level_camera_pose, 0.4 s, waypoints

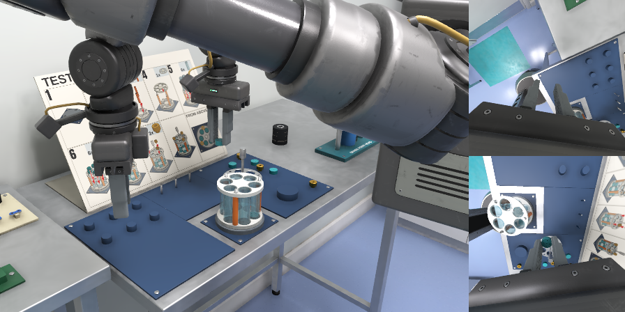R -25 361 883, 0 100 0, -88 0 48, 20. L -163 347 588, 0 100 0, -14 0 99, 29. Base. Camera 492, 0 42 91, 100 -1 0
R494590471500600500412500548020 L459587397500600500486500599029 B500500500

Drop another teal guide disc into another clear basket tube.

R497596454500600499411500546016
